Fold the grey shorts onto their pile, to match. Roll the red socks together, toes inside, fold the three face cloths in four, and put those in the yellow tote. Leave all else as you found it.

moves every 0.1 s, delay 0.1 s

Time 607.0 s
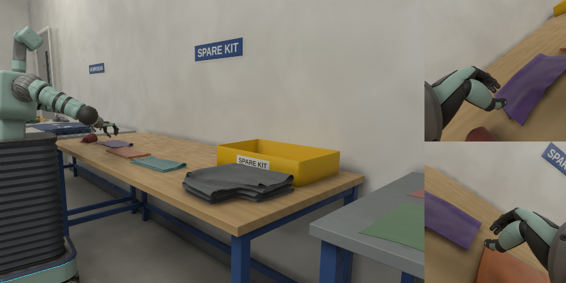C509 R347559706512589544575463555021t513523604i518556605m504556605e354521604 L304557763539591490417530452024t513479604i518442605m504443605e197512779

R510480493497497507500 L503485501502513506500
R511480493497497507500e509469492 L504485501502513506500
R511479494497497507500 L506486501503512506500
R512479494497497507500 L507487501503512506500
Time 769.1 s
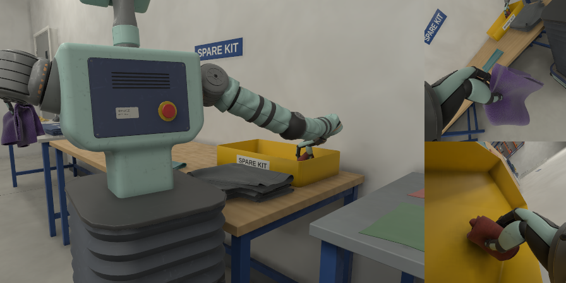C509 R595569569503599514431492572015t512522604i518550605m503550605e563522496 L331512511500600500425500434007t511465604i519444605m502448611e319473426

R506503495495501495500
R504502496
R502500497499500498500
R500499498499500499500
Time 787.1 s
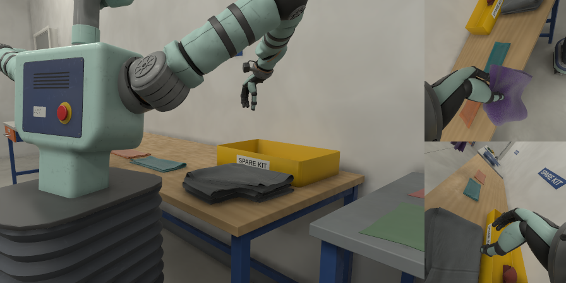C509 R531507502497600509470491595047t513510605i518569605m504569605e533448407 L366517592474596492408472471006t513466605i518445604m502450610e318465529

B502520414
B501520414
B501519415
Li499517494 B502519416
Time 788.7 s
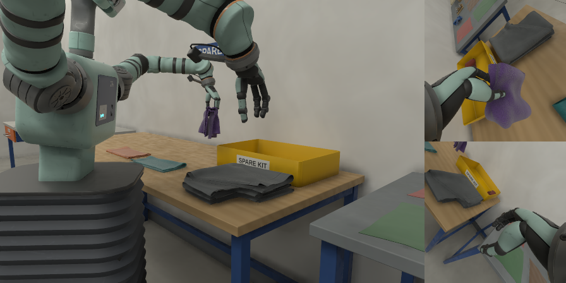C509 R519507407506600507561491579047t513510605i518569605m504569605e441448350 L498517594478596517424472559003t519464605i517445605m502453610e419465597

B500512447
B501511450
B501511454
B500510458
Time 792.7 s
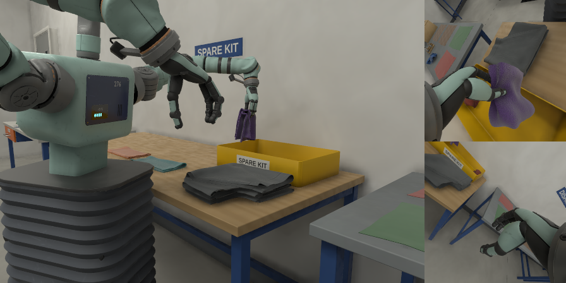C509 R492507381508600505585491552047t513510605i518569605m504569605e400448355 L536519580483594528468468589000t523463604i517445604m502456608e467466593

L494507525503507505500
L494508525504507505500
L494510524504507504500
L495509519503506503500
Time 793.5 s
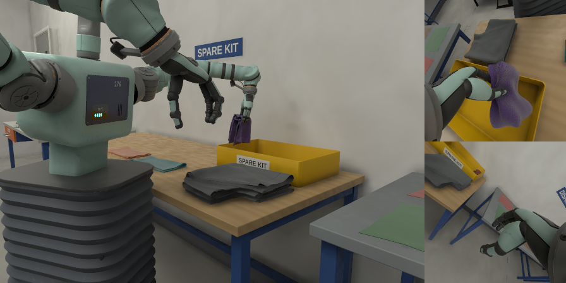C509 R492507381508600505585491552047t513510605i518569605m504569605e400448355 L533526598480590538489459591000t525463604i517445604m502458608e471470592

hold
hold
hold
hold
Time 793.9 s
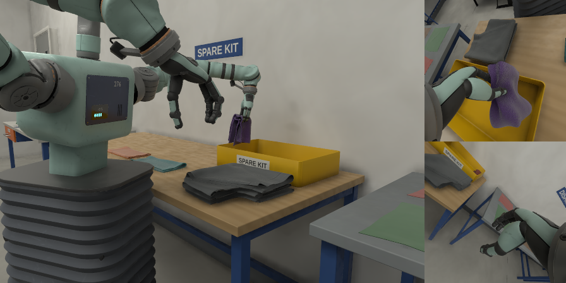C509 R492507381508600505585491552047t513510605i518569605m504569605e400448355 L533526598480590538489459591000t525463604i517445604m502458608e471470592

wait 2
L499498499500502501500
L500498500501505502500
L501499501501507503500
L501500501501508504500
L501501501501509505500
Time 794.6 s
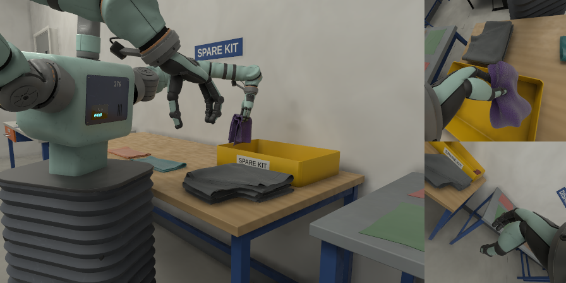C509 R492507381508600505585491552047t513510605i518569605m504569605e400448355 L533526599480590540495459591000t525463604i517445604m502458607e473471591

L500501501501510505500
L499502500501510504500
L499504499501509504500
L498508500502507504500
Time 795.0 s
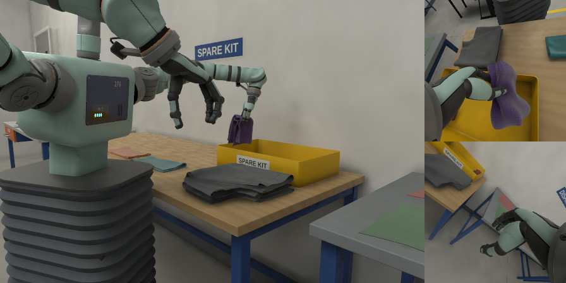C509 R492507381508600505585491552047t513510605i518569605m504569605e400448355 L534527599480588543512458590000t526462604i517445604m503459607e478473589

L498513500503505504500m502514491
L497517500504504504500
L496521499504504503500
L496521500503503503500
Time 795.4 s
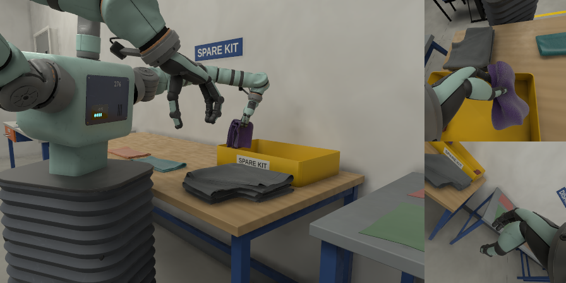C509 R492507381508600505585491552047t513510605i518569605m504569605e400448355 L534533600478585548522456587000t527462604i517446604m503460607e481476588

L497519500503501502500
L497519500503500502500
L497518500502499501500
L497514500502499501500
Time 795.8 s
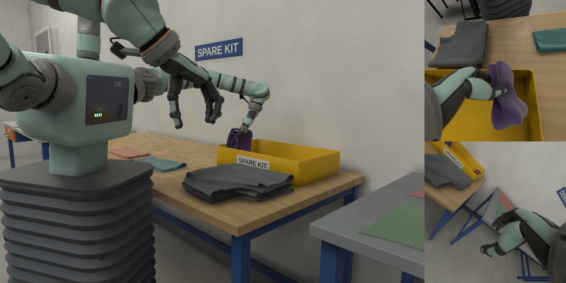C509 R492507381508600505585491552047t513510605i518569605m504569605e400448355 L533543600476582553526453585000t527462604i517446604m503460606e482480587

L498509499e504503497
L498504499e505499497
Le502501499
hold
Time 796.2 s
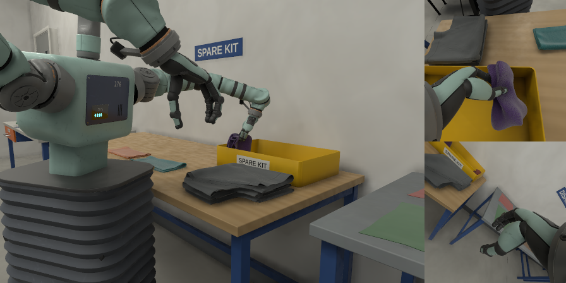C509 R492507381508600505585491552047t513510605i518569605m504569605e400448355 L532548600475581554526452584000t527462604i517446604m503460606e484481586

L499498500
hold
hold
hold
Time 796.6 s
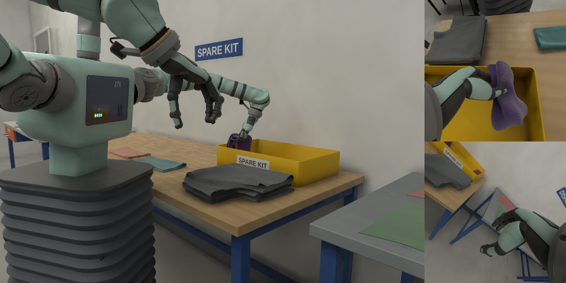C509 R492507381508600505585491552047t513510605i518569605m504569605e400448355 L532548600475581554526452584000t527462604i517446604m503460606e484482586

hold
hold
hold
hold
L495498503501500501500
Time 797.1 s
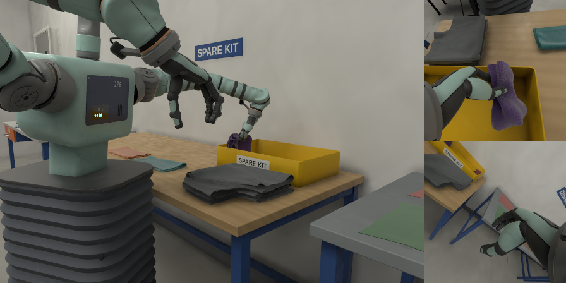C509 R492507381508600505585491552047t513510605i518569605m504569605e400448355 L532548600475581554526452584000t527462604i517446604m503460606e484482586

L492499508
L489499511501500501500
L488499512501500502500
L490500510501499502500
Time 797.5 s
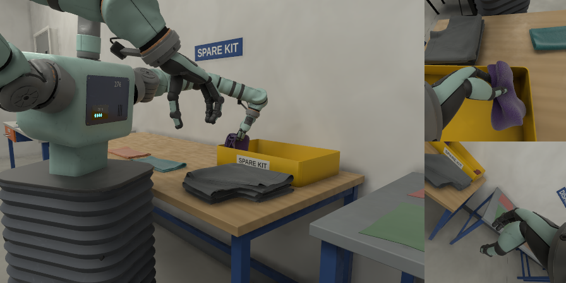C509 R492507381508600505585491552047t513510605i518569605m504569605e400448355 L529548604474580554526452584000t527462604i517446604m503460606e482481588

L493501507501499502500
L496506503501500502500
L498510500501500502500
L500512498500500502500
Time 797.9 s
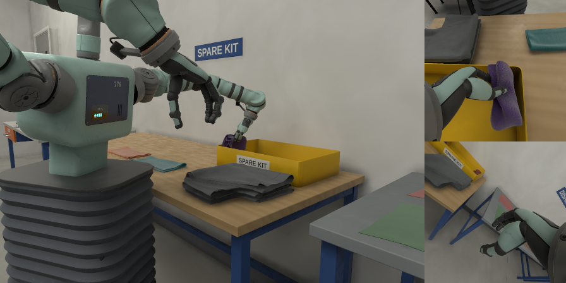C509 R492507381508600505585491552047t513510605i518569605m504569605e400448355 L527550606471578555527452583000t527462604i517446604m503460606e482482588

L501512497
L502512495
L503510493501500500500
L504509491
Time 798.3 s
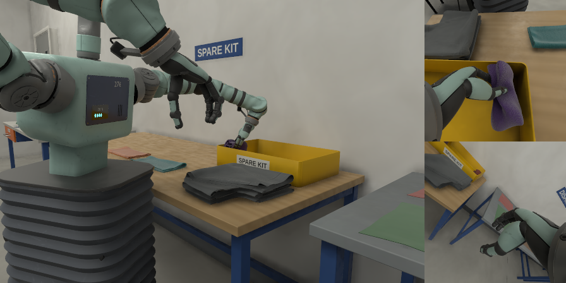C509 R492507381508600505585491552047t513510605i518569605m504569605e400448355 L528557605469578555528453584000t527462604i517446604m503461606e484487586

L505509491
L506509491
L506508491501500499500
L506508490
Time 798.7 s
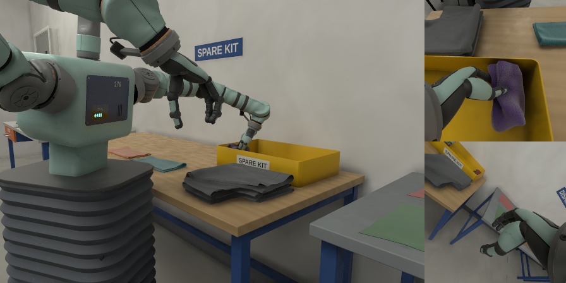C509 R492507381508600505585491552047t513510605i518569605m504569605e400448355 L531562601469578555528452583000t527462604i517446604m503461606e487490583

L506507490
L506507490501500499500
L506507490
L506506490
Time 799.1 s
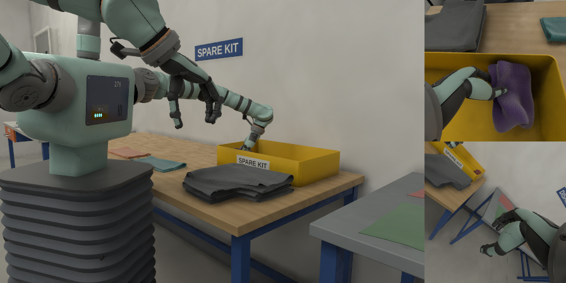C509 R492507381508600505585491552047t513510605i518569605m504569605e400448355 L534565598470578556527451583000t527462604i517446604m503461606e490494581

L507506490
L507506490501500499500
L506506489
L506505489
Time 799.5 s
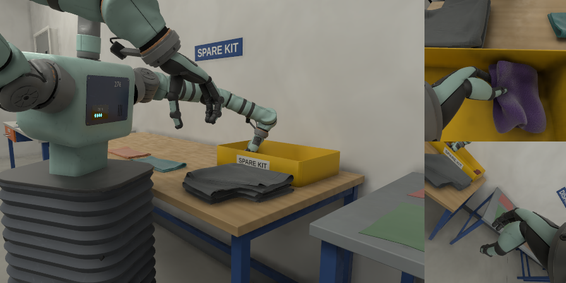C509 R492507381508600505585491552047t513510605i518569605m504569605e400448355 L538569593471577556527450582000t527462604i517446604m503461606e493497577

L507504490501500499500
L508504489
L508503489
L508502489
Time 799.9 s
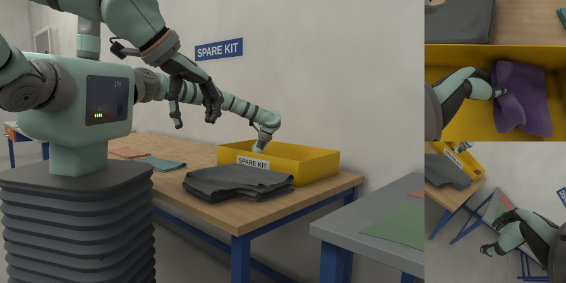C509 R492507381508600505585491552047t513510605i518569605m504569605e400448355 L541572588471577557526450582000t527462604i517446604m503461606e496500572

L507501489
L506501491
L504500493
hold
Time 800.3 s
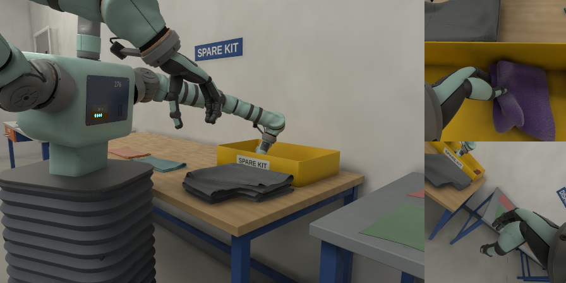C509 R492507381508600505585491552047t513510605i518569605m504569605e400448355 L545573584471577557527450582000t527462604i517446604m503461606e500504566

hold
hold
hold
L499498499499500500500t492470482i500515494
L500498499t491481490i500510497m501504496
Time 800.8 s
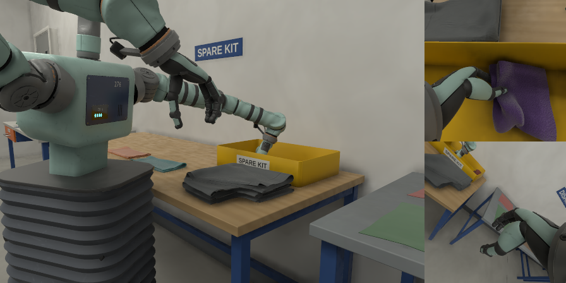C509 R492507381508600505585491552047t513510605i518569605m504569605e400448355 L545573584471577557527450582000t527462604i517446604m503461606e500504565

L500498499500500499500t487504499i500499501m500487501
L500497499t485521501i501491502m500480500
L500497499499500499500t484524501i501491501m500477499
L500498498t486523499i501492500m500482497
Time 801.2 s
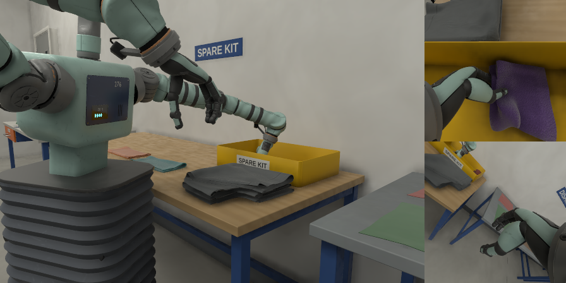C509 R492507381508600505585491552047t513510605i518569605m504569605e400448355 L546573583472578556526450583003t526464603i517444605m504455606e501504564

L500498498499501499500t493513499i500496500m500491499
L500497498499501498500t499503500i500499500m500498500
L500497499t502496501i500501500m500499501
L500498499499500498500t503483499i500509499m500504500
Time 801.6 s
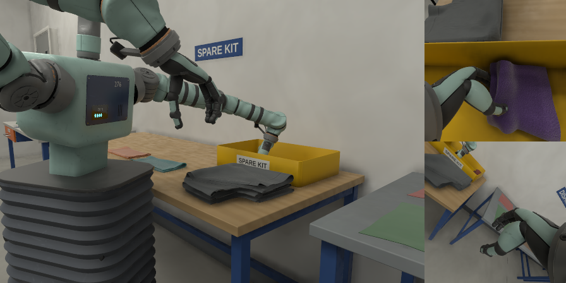C509 R492507381508600505585491552047t513510605i518569605m504569605e400448355 L547573583474579555526451583042t510489604i518435605m504434605e500504564

L501498498t504473493i500517496m500508498
L500498498499501498500t503473492i499518496m500510498
L500498497t501487496i500510498
L500497498499500499500t500498501i500504500m500503501
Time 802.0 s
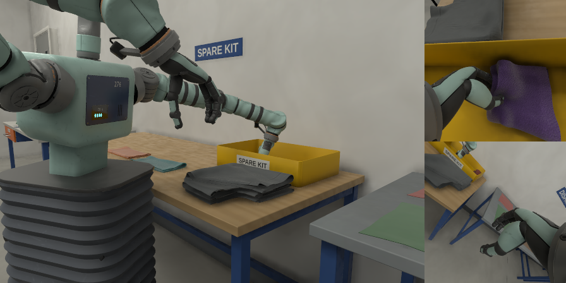C509 R492507381508600505585491552047t513510605i518569605m504569605e400448355 L548573582476581554525452584011t514468601i518447603m504441603e500503565

L501498498499500499500t500502501i500502500
L500498498499500499500t500503501i500502500
L499498499499500499500t500503501m500501500
Lt500503501i500501500
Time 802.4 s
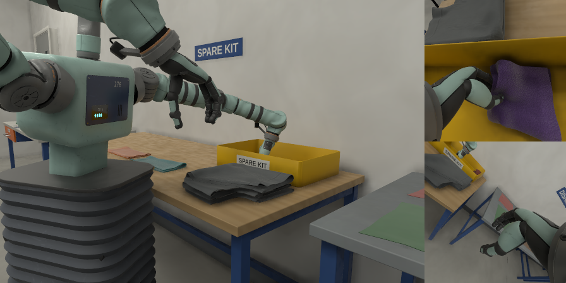C509 R492507381508600505585491552047t513510605i518569605m504569605e400448355 L549573581477582553525452584011t513469602i518447604m504444604e500503565

Lt500503501i500500501
Lt500503501i500499500
Li500499500m500499501
hold
Lt500501501
Lt500502501
L500498498
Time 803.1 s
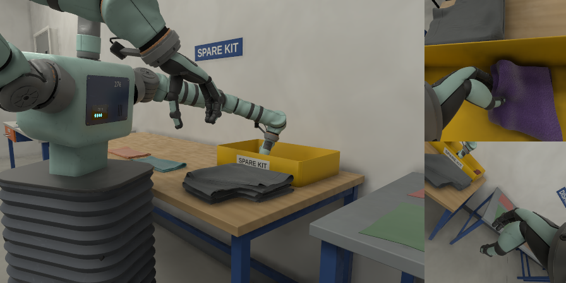C509 R492507381508600505585491552047t513510605i518569605m504569605e400448355 L549573581478582552525453585017t513474604i518446605m504443605e500503565

L501497496499501499500m500501500
L503496494499501498500
L504495493498500498500
L505494493498500498500t500499500
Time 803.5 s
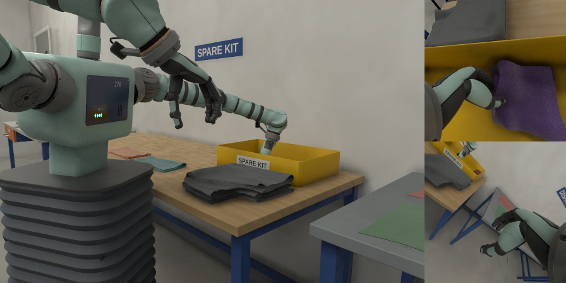C509 R492507381508600505585491552047t513510605i518569605m504569605e400448355 L551572580479583552524453585018t513476605i518446605m504444605e501503565

L504493493498501498500
L504491493498501498500
L505488493498500498500
L504484494498500498500
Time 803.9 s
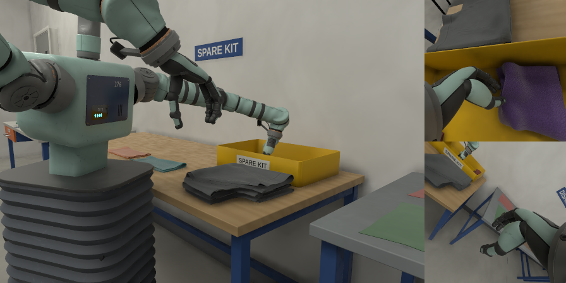C509 R492507381508600505585491552047t513510605i518569605m504569605e400448355 L553570577482585549524455586017t513475605i518446605m504444605e501502564

L502481495497501498500t499506500i500494501m500496500
L500478498497499497500t499511500i500490501m500492500
L498477500497497496500
L497474501496495496500t500506500i500495500
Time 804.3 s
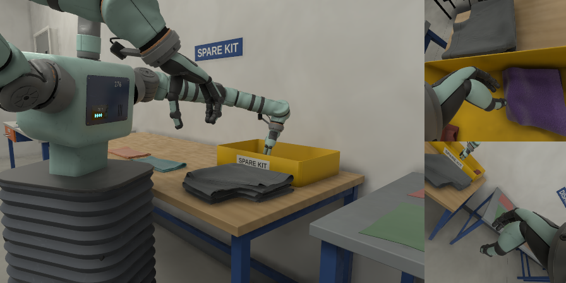C509 R492507381508600505585491552047t513510605i518569605m504569605e400448355 L555563575485587546522458588026t513479605i518441606m504441605e500497567

L496473502495495496500
L496477502496496496500
L496482502498497497500
L497489501499498499500
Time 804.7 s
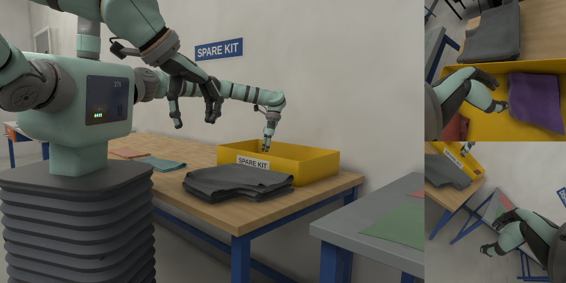C509 R492507381508600505585491552047t513510605i518569605m504569605e400448355 L554552576488591540513462591036t512485605i518436606m504436605e495490575

hold
hold
hold
hold
Le499510500
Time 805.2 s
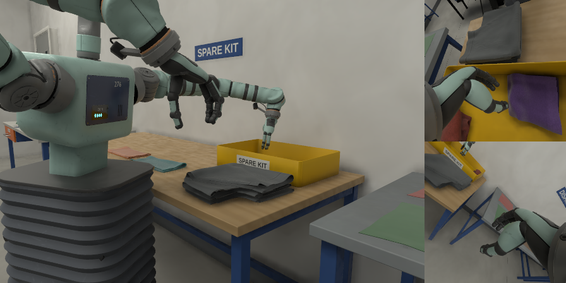C509 R492507381508600505585491552047t513510605i518569605m504569605e400448355 L554551576488591539512462592037t512485605i518436606m504436605e494489577

Le499517500
Le500518499
Le500517498
L499499500500500500500e502517496
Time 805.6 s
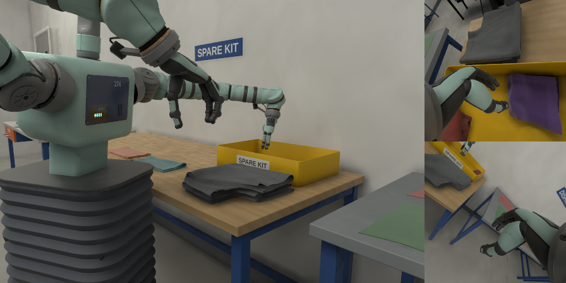C509 R492507381508600505585491552047t513510605i518569605m504569605e400448355 L554550576488591539512462592037t512485605i518436606m504436605e493494577

Le501518495
Le501519494
Le502518493
Le502517492
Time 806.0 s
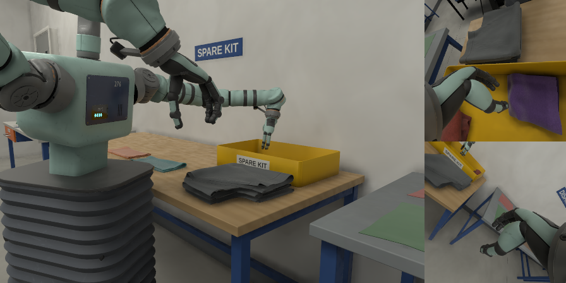C509 R492507381508600505585491552047t513510605i518569605m504569605e400448355 L554551576488591539512462592037t512485605i518436606m504436605e493502576

L496495501499499499500t500505500i500495500m500495500e499513497
L492489502498496498500t500510500i500490500m500490500
L486482505497493497500t500515500i500485500m500485500
L481476508496491495500t500518500i500483500m500483500
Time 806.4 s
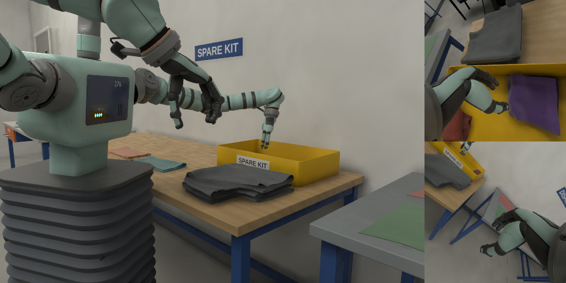C509 R492507381508600505585491552047t513510605i518569605m504569605e400448355 L553549576488592537509464593045t512489605i518432606m503432605e491507577

L476475510494489494500t501517498i500487499m500483499
L473479510493488494500i500491498
L472485509494489495500m500494500
L470492509495490497500
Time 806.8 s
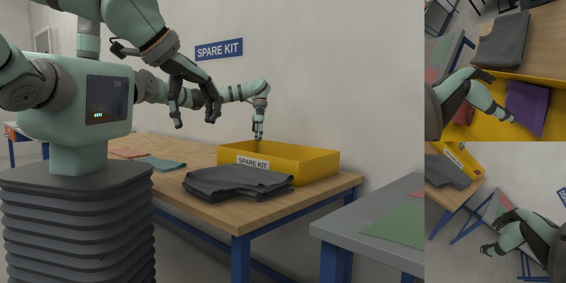C509 R492507381508600505585491552047t513510605i518569605m504569605e400448355 L543540580492595529491471595081t513509604i518415606m503412605e477503590

L467497509495491498500t500501500e462500520
L464499509496492498500e461506517
L462499508496492499500
L459499508496492499500
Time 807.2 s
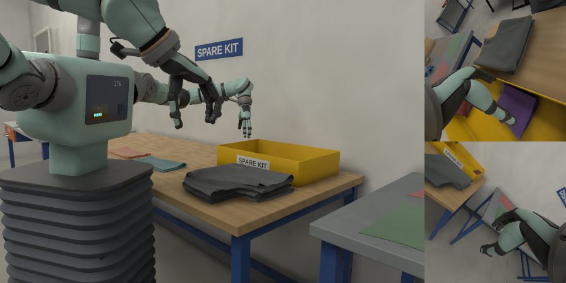C509 R492507381508600505585491552047t513510605i518569605m504569605e400448355 L530538584493597522476477594081t513511603i518415606m503410605e459503600

L456499509496492499500
L455498509497492499500
L455499509497492499500
L454499509496492499500e453512499
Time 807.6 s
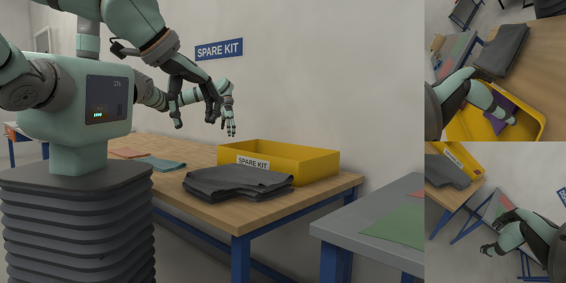C509 R492507381508600505585491552047t513510605i518569605m504569605e400448355 L512538588494599516464483592081t513511603i518415606m503410605e438507604

L453499509496492500500e453513495
L454499509496492500500
L455499509496492499500
L456500509496493499500
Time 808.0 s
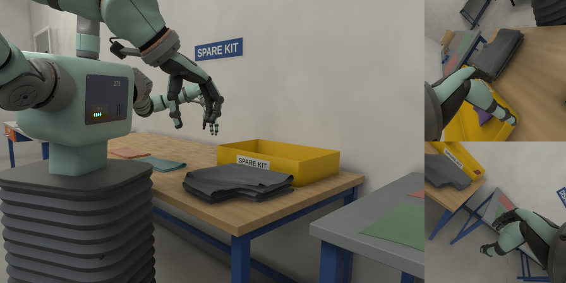C509 R492507381508600505585491552047t513510605i518569605m504569605e400448355 L492538592495599511452488587081t513511603i518415606m503410605e417513602

L457500510497493499500
L458501511497494499500
L460503511497495499500e465505482
L460506511497496499500e469507480
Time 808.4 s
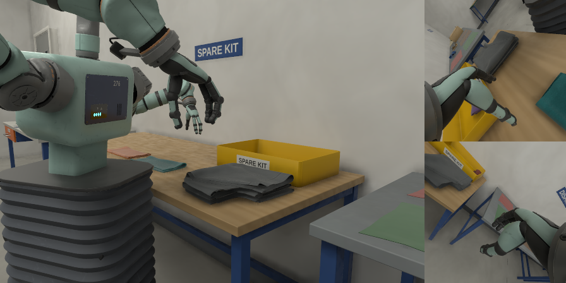C509 R492507381508600505585491552047t513510605i518569605m504569605e400448355 L473538596497600506443493582081t513511603i518415606m503410605e398514595

L461509511498496499500e471506479
L461511512498496500500e473504479
L461513512498496500500e475505478
L461515512498496499500e478505478
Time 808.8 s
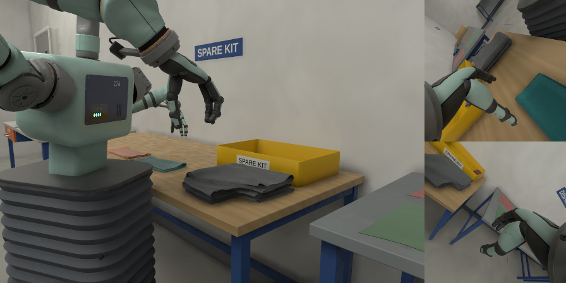C509 R492507381508600505585491552047t513510605i518569605m504569605e400448355 L456542601499600503438497578081t513511603i518415606m503410605e385517586

L462516512498496499500e482506479
L463516513498496499500e485505481
L467515512499496499500e489505484
L474512509499497500500e493504489
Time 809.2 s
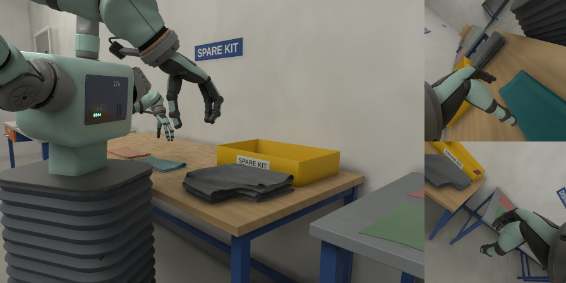C509 R492507381508600505585491552047t513510605i518569605m504569605e400448355 L440549607501600500433501574081t513511603i518415606m503410605e376520576

L484507506
hold
L499499500
hold
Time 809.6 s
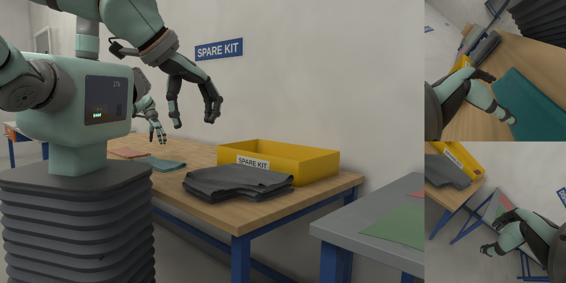C509 R492507381508600505585491552047t513510605i518569605m504569605e400448355 L432553609501600499431502572081t513511603i518415606m503410605e374521573

hold
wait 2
L501499501
L502500501
hold
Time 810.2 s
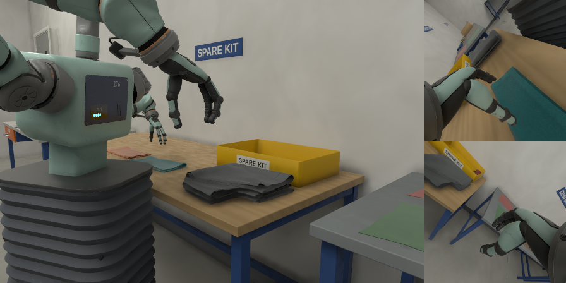C509 R492507381508600505585491552047t513510605i518569605m504569605e400448355 L432553610501600499431502572081t513511603i518415606m503410605e374521573

L500499500
hold
L499500500
L499507500
L499515500500499500500
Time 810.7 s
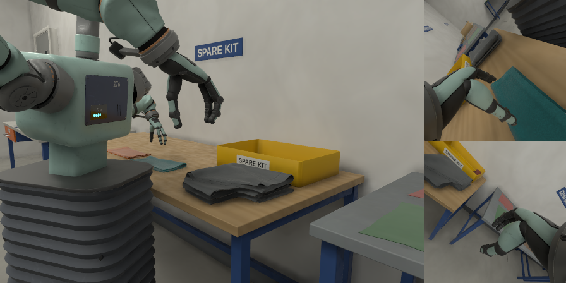C509 R492507381508600505585491552047t513510605i518569605m504569605e400448355 L432554610501600499431502572081t513511603i518415606m503410605e374521573

L499524501
L500530501500499500500
L499529501
L499525501501499500500e510520491
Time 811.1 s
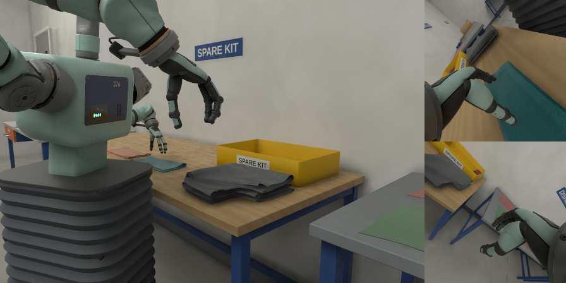C509 R492507381508600505585491552047t513510605i518569605m504569605e400448355 L432566610501600498430502571081t513511603i518415606m503410605e377528571

L499520501e509517492
L500516500e507512495
L500513500e506509496
L500510500e505508496
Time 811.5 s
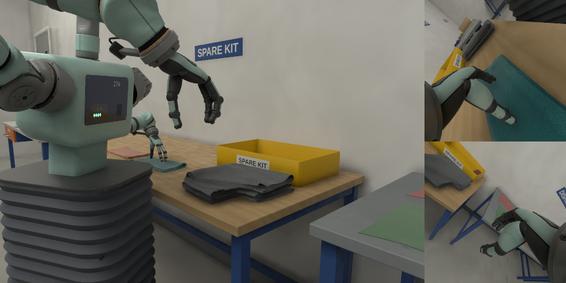C509 R492507381508600505585491552047t513510605i518569605m504569605e400448355 L432575610502600499429502571081t513511603i518415606m503410605e381535568

L499508500
L500506500
L500503500
Li500495498m500501500
